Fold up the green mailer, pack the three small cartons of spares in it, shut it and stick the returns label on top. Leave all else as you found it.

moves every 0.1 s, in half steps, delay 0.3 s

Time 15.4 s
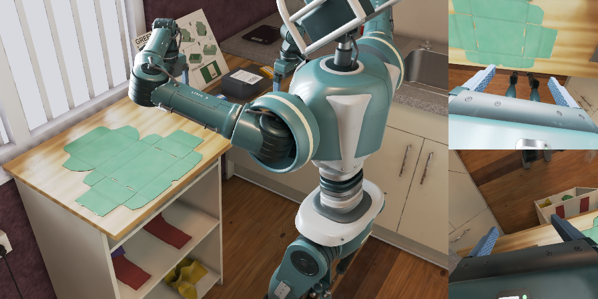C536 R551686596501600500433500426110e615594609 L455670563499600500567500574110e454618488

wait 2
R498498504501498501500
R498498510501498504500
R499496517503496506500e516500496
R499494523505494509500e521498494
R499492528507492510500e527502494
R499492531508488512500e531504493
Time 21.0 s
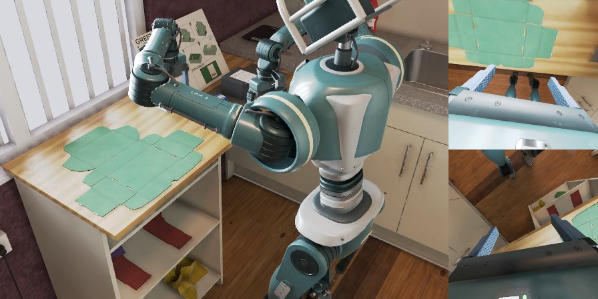C536 R531690571500600497418498443110e587614618 L455670563499600500567500574110e454618488

hold
B502500503
B510499514
B522498530
B534498546
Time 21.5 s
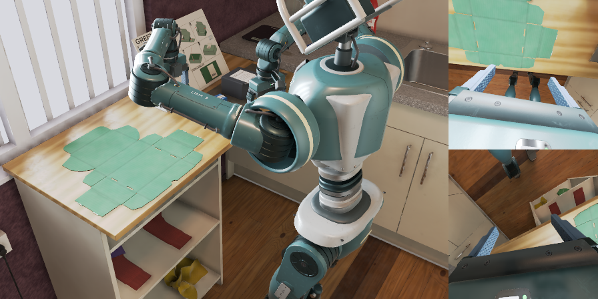C536 R531690572500600500418500442110e586613618 L455670563499600500567500574110e454618488

B542498557
B546497563
B546497564
B541498558
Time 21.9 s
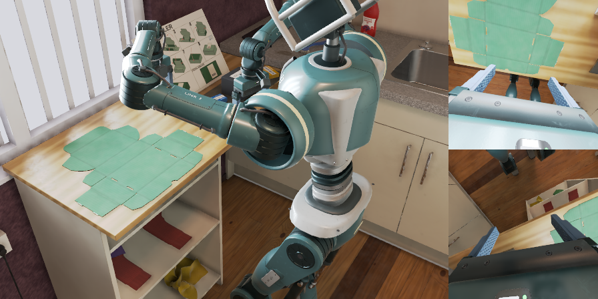C536 R515690575500600500425500434110e569613625 L441669558499600500559501581110e449618484

B534498547
B523499532
B510500514
hold
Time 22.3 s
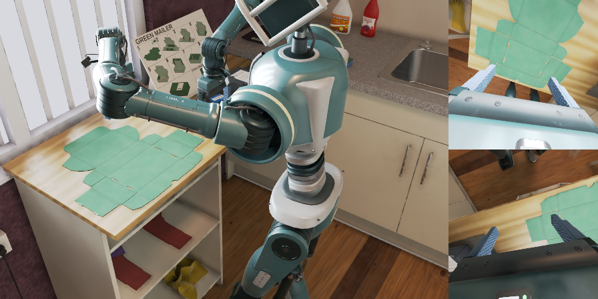C536 R487690576501600500439500421110e530613635 L417670545499600500542500591110e439618474

hold
hold
hold
hold
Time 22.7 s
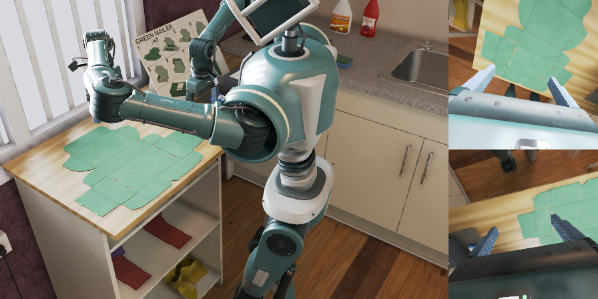C536 R481690575501600500442500419110e517613637 L412670542500600500539500592110e436618471

hold
hold
R500508500e500508500 L500508500e500508500
R500522500e500522500 L500522500e500522500
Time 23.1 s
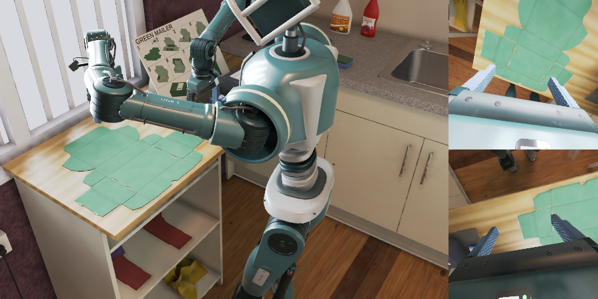C536 R481690575500600500442500419110e518613637 L412670542499600500539500592110e436618471

R500538500e500536500 L500538500e500536500
R500548500e498544501 L500548500e500544500
R500550500e498546501 L500550500e499546498
R500546500e498544501 L500546500e500544500
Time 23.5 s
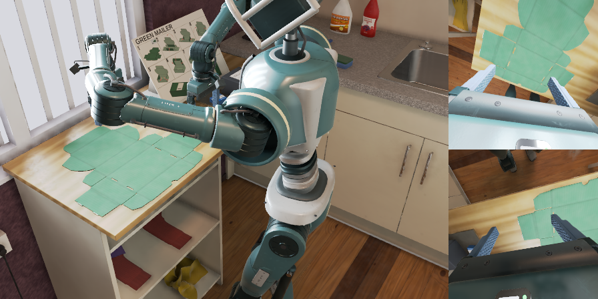C536 R481694575500600500442500419110e518615637 L412673542499600500539500592110e436620471

R500542500e500542500 L500542500e500542500
R500530500e503536501 L500530500e501536502
R500514500e504522500 L500514500e501522502
hold
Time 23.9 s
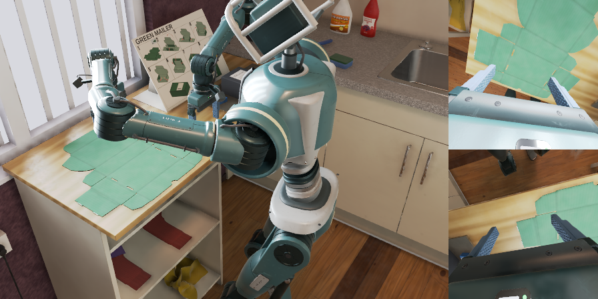C536 R481705575500600500442500419110e517625637 L412684542499600500539500592110e436630471

hold
hold
hold
R497510499500500500460 L504516479500502500460
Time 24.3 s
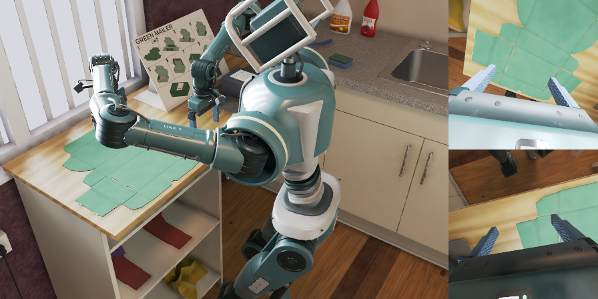C536 R481707575500600500442500419110e518630637 L412687542499600500539500592110e436636471

R496516495502500499460 L508530457500506500460
R494522492502500499460 L509540440498508501460
R492526492502500499460 L511546430498510501460
R491528495502500499460 L514550426498510501460
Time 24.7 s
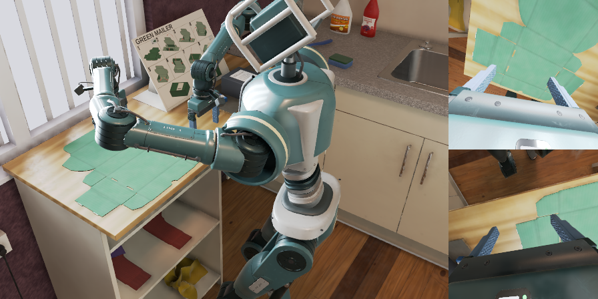C536 R481709575501600500442500419103e518631637 L413689539499600500540501592103e436636469

R493528494502500499460 L514550426500510500460
R494530496502500499460 L514550426497510499460
R494528496502500499460 L512548427498510501460
R496528495502500499460 L512550427498510501460
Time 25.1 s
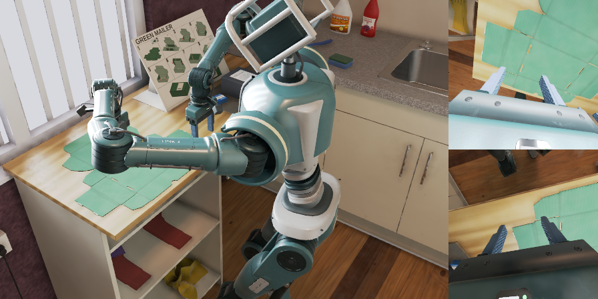C536 R479714574501600502442502419067e513633635 L416699523498600499547502588067e436641454

R498530496500500500460 L512552427498510501460e524518435
R499530498500500500464 L512554432497510499464e524514446
R500528500e491512495 L512556438497510499500
R498524501e491508495 L507554462500506500500
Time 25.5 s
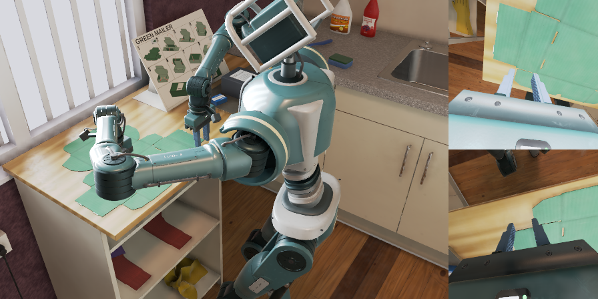C536 R478721573502600503442504419031e509637633 L419711507498600498554503584031e440646439

R498518501 L504552483
R500516500 L502542495
R500510500 L500528500
R500512500 L499516503
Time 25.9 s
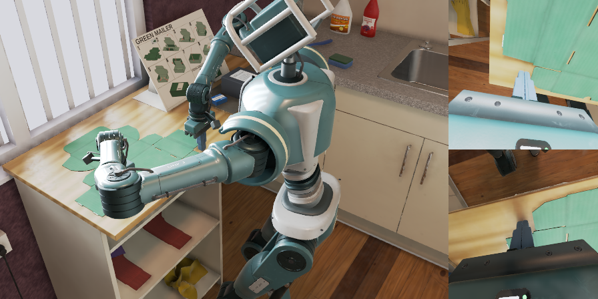C536 R478726573502600503442504419000e507639632 L421723496498600497559503581000e445650429

hold
hold
R493506490 L508506509
R488500481 L518500516
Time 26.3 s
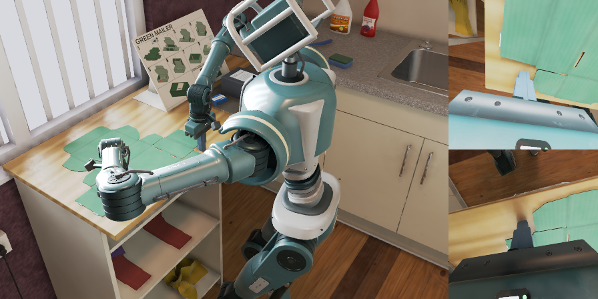C536 R478727573502600503442503419000e507640632 L421727496498600497558504581000e445652429

R486500482 L519500518
R492498491 L508498509
R498492496 L504492505
R498486496 L502486504
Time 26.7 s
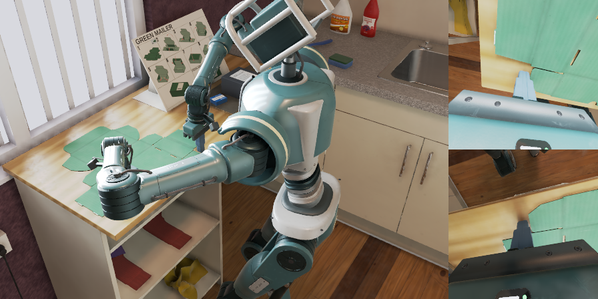C536 R476727570502600503442504419000e505640631 L423727498498600497559504581000e445652430

R496476495 L504476505
R495468493 L506468508
R491464489 L510464513
R492468486 L510468513
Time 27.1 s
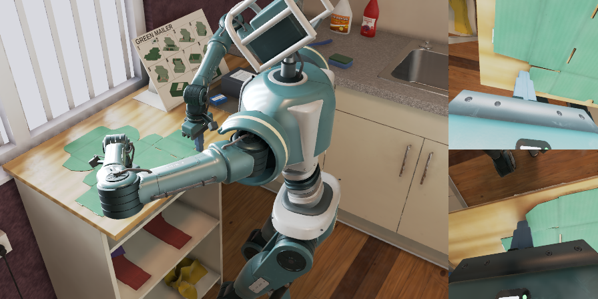C536 R476725570503600503442504419000e505639630 L424725498498600497558504581000e444651430

R501490502 L497492499
R512514519 L486516482
R516534521 L485534480
R509542511e500516504 L492540491
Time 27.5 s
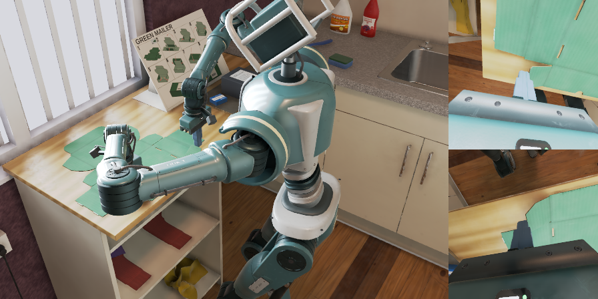C536 R475718568502600503442504419000e505636629 L425718500498600497558504581000e444649430

R498528496 L502528504
R489504485 L510504513
R487484486 L513484514
R491470489 L510470513
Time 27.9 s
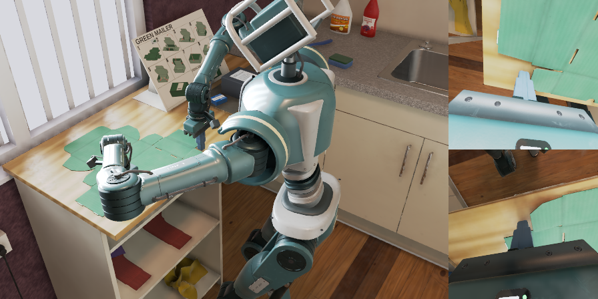C536 R477726571502600503442504419000e507639631 L423726497498600497558503581000e445652429

R487464484 L512466517
R484468479 L516468521
R480472474 L520472526
R478476468 L522476532
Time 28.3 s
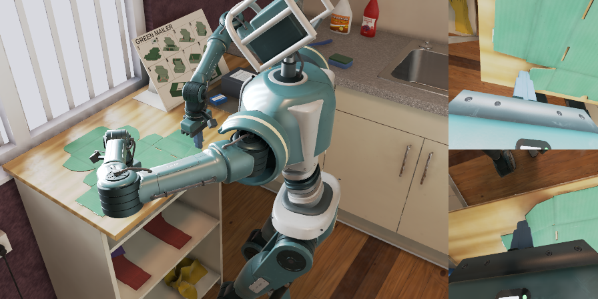C536 R475721569503600503442504419000e504638629 L425721499497600497558504581000e444651430

R472484460495500504500 L527486538505500496500
R468492457492498506500 L531494541507498495500
R468500457490498507500 L532500543508498494500
R471508458491500508500 L532508543511500491500
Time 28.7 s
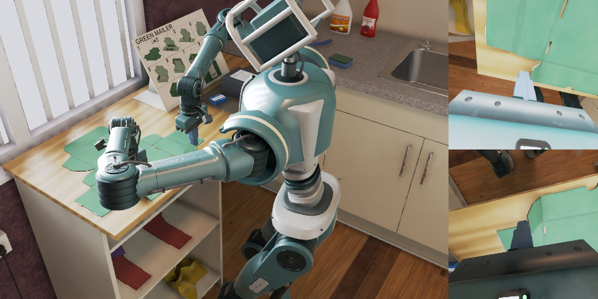C536 R471715563502600503442504419000e502635626 L429715505498600497558503581000e443648433

R473520462489500509500e482514484 L527520538511500491500e496508515
R475532467488500507500e486518489 L525530533512500493500
R481536476490500507500e488526492 L519536524510500493500
R487536484492500506500 L512536517508500494500
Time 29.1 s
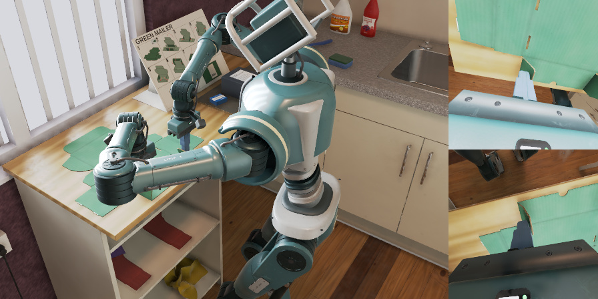C536 R465715555498600497442496418000e497637621 L435716514502600503558496581000e440649438

R494528492 L506528508
R498516496500500500500 L502516504500500500500
R501482502508500494500 L497482497492500506500
R503448512517500488500 L489448494483500512500
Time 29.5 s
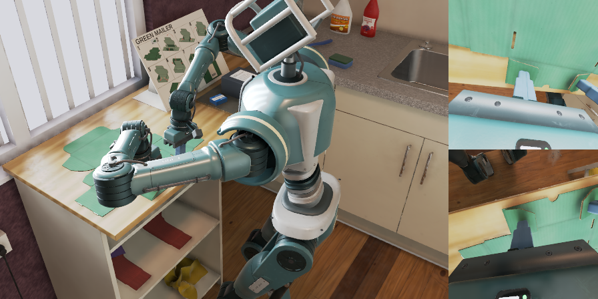C536 R461723549493599489443486419000e494642619 L439724520508599511557486581000e439653440

R495430535519500488500 L467430495482500514500
R486430558515500489500 L442432497483500512500
R475446578509500492500 L417448499490500507500
R470468592 L403468503e497484514
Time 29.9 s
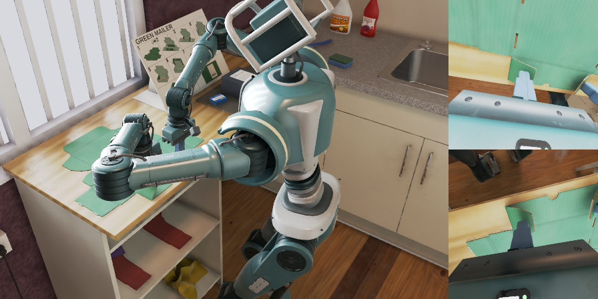C536 R461717551498600497442496418000e493639616 L438717519502600503558496581000e438650443

R467490595 L399490504e494496522
R463506595 L398506507e492504532
R461524591 L402524510
R461536591e513522520 L402536510
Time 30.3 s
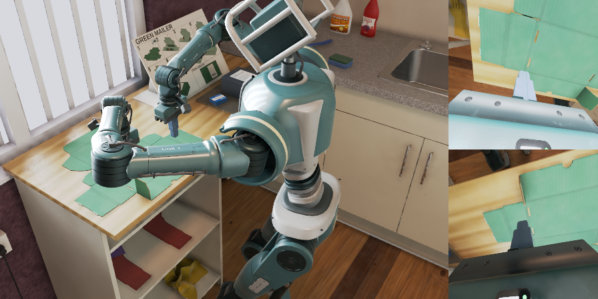C536 R455707569502600503442503418000e499634622 L418707519498600497558503582000e438645447

R461544587 L406546510
R465548581 L413552510
R475554557 L438556507
R486554528 L469556505
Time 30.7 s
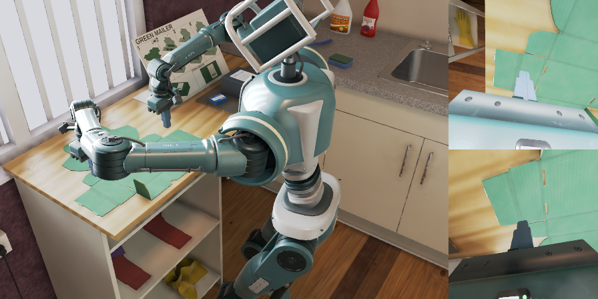C536 R446713589503600503442504418000e504638629 L397713520498600497558503582000e435647456

R495544509 L487548501
R498532501 L496536502
R499518498 L501518502
hold
